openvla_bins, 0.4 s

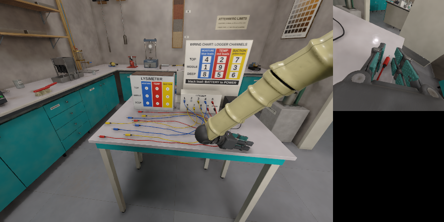R 385 158 621, 94 23 26, 13 46 -88, 27. Base. Camera 1318, 0 -88 -47

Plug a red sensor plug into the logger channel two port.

128 134 131 128 128 129 61 128 128 128
